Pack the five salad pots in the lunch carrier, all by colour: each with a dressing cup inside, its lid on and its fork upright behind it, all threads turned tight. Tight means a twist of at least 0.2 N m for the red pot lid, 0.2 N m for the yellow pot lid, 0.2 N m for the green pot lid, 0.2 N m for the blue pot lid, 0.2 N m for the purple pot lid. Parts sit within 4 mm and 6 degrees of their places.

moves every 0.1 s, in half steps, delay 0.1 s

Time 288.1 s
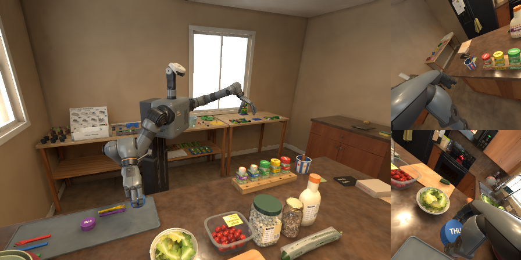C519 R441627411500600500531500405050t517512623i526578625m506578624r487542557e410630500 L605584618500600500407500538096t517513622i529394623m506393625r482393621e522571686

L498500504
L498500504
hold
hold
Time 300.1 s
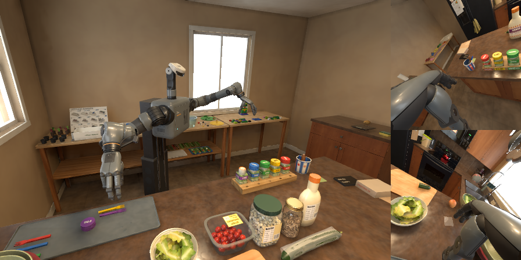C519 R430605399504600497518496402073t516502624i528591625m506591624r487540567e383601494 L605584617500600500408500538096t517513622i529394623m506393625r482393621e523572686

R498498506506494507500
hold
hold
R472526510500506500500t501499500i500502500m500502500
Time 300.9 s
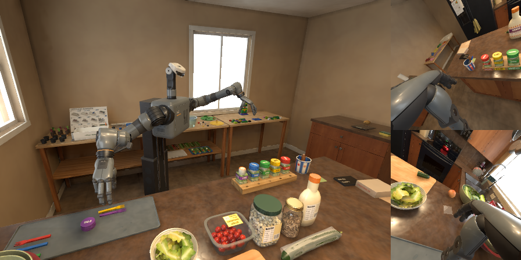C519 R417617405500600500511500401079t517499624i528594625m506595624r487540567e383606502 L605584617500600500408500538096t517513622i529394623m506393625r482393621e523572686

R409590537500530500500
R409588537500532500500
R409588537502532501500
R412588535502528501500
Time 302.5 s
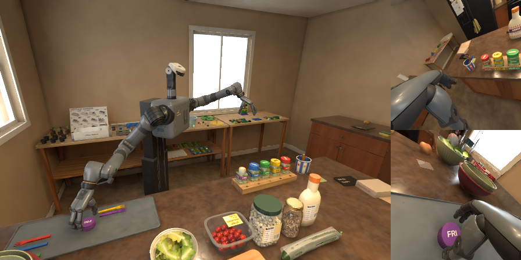C519 R381662419500600501473501404071t517503624i528591625m506590624r487540567e393620532 L605584617500600500408500538096t517513622i529394623m506393625r482393621e523572686

R500516500t500501500i500499500m500499500r500500501
R500508500t500507500i500496501m500496500r500500499
Rt500498500i500499500m500501500r500500501
R500500500m500501500
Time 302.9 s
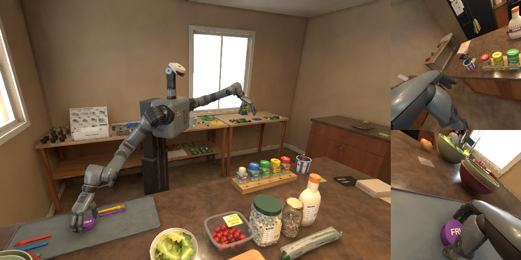C519 R381665419500600501473501404063t517508624i527588625m506587624r487540566e394621532 L605584617500600500408500538096t517513622i529394623m506393625r482393621e523572686

hold
Rt500502500i500498500m500497500
Rt500504500i500495500m500495500
Rm500495500
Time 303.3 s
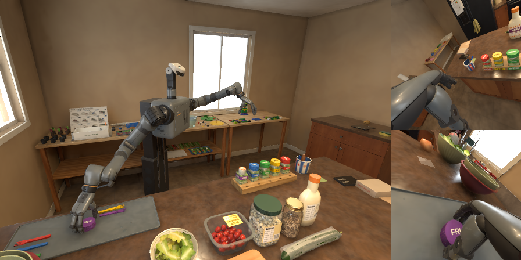C519 R381665419500600501473500404065t517506624i527587625m506587624r487540567e394621532 L605584617500600500408500538096t517513622i529394623m506393625r482393621e523572686

Rt500504500i500495500m500495500
Rt500504500i500495500m500495500
Rt500504500i500495500m500495500
Rt500504500i500495500m500495500
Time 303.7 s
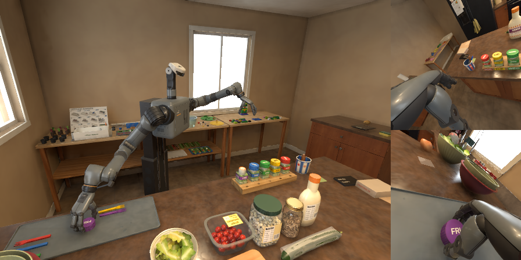C519 R381665419500600501473500404054t517511624i527581625m506581625r487540567e394621532 L605584617500600500408500538096t517513622i529394623m506393625r482393621e523572686

Rt500499500i500495500m500499500
Rt500505500i500498500m500498500r500500499
Rt500512499i500496499m500496499r500500497
R502496501t501518498i500495499m500493498
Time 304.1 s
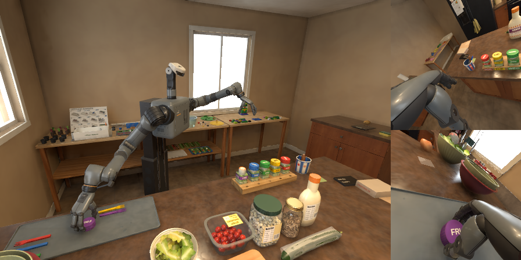C519 R381665419500600501473501404051t517511624i526579625m506579625r487540566e394621532 L605584617500600500408500538096t517513622i529394623m506393625r482393621e523572686

R507472499500496500500i500494499r500500497
R518446499500490500500t501517498i499491499m500491498r500500497
R549434496500476500500r500500497
R581436496500460500500r500500497
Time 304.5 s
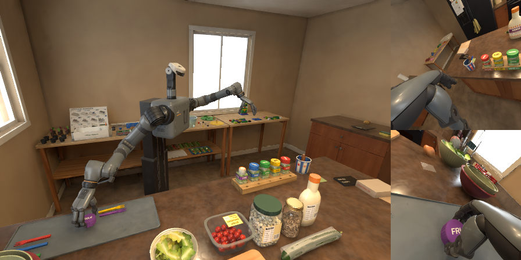C519 R386656419500600500481500402050t517513624i526578624m506579624r487540562e391619532 L605584617500600500408500538096t517513622i529394623m506393625r482393621e523572686

R608442494500450500500r500500497
R621446493500444500500
R629448492501440498500r500501497e488496461
R629448492499438497500e496504446
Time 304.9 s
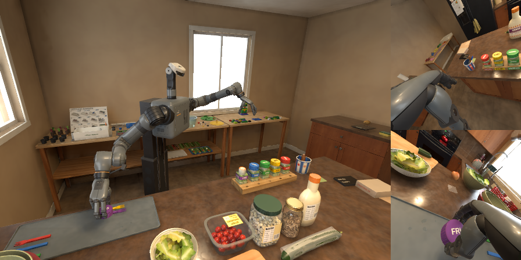C519 R407646418499600501515501401050t517513624i526578624m506579624r487540559e387615529 L605584617500600500408500538096t517513622i529394623m506393625r482393621e523572686

R631452491499436497500e493498437
R633460492501432498500r500501499e490486425
R634472494500428500500e496484414
R635482497498424499500
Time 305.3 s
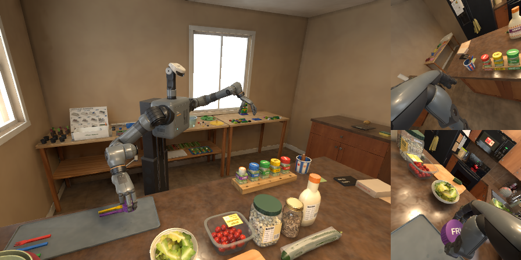C519 R439636417499600500565501424050t517513624i526578624m506579624r487542557e386613511 L605584617500600500408500538096t517513622i529394623m506393625r482393621e523572686

R637488502499422497500
R639490509501420498500
R639492520501416498500
R637492530499414497500
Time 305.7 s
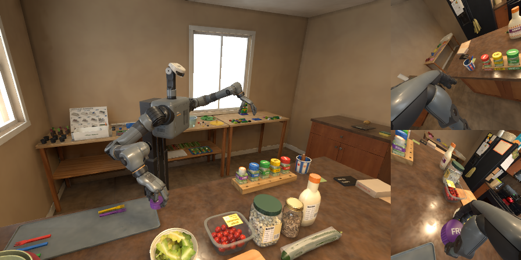C519 R464635419499600501594501466050t517513624i526578624m506579624r487542557e389611495 L605584617500600500408500538096t517513622i529394623m506393625r482393621e523572686

R633492539499414497500
R629492548499414497500
R626492558499412497500
R622492567499412497500
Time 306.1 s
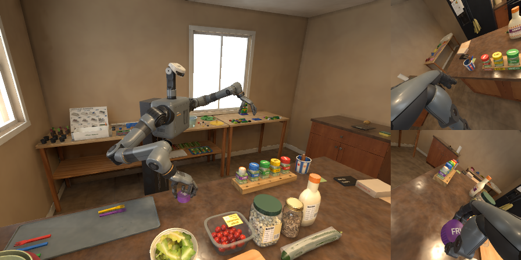C519 R492633429500600500595500530050t517513624i526578624m506579624r487542557e402608474 L605584617500600500408500538096t517513622i529394623m506393625r482393621e523572686

R615492577500414500500
R610492584500418500500e603472432
R606492589499420497500
R605494592499422497500
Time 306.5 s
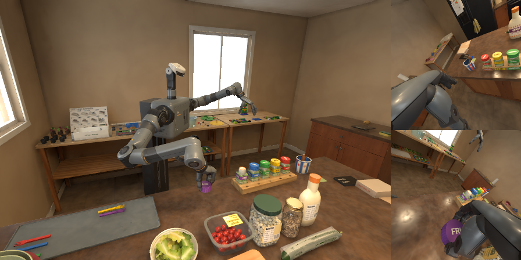C519 R516632446499600500560501580050t517513624i526578624m506579624r487542557e423602458 L605584617500600500408500538096t517513622i529394623m506393625r482393621e523572686

R604492594501426498500t502517498r500501499
R601492595501430498500
R603492596501432498500e641480499
R601492595499436497500e639456503
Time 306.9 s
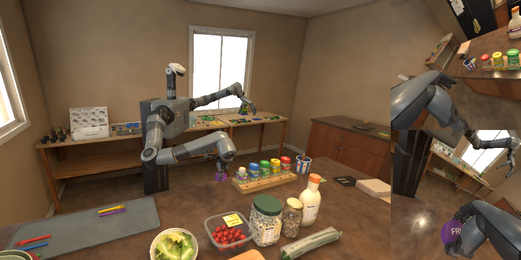C519 R538631466500600500509500600050t517513624i526578624m506579624r486543556e451602453 L605584617500600500408500538096t517513622i529394623m506393625r482393621e523572686

R600490595498440499500e639442514
R600492595498444499500e638444533
R597494591499446497500e635446551
R589498584501452498500e622452565
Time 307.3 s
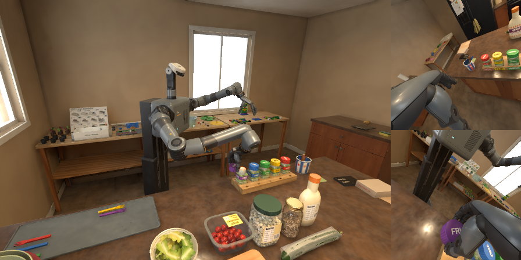C519 R562630489500600500460500592050t517513624i526578624m506579624r486543556e489588461 L605584617500600500408500538096t517513622i529394623m506393625r482393621e523572686

R570508565501462498500e594470566
R548518548499472497500e566480555
R523516522499486497500e532486528
Re508496507
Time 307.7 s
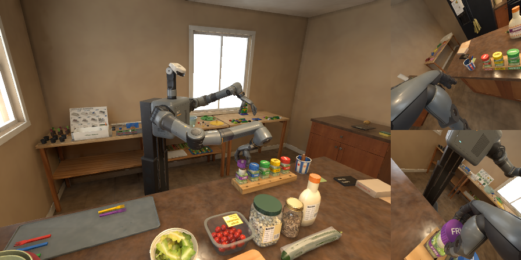C519 R573632500500600500441500581050t517513624i526578624m506579624r486543556e503584471 L605584618500600500408500538096t517513622i529394623m506393625r482393621e523572686

R499500497
hold
R500502500
R501512503
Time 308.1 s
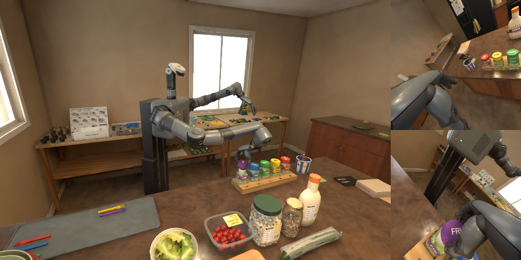C519 R573633499501600500441500581050t517513624i526578624m506579624r486543556e504583473 L605584617500600500408500538096t517513622i529394623m506393625r482393621e523572686

R503524503
R502526501
R500522500
R498518499
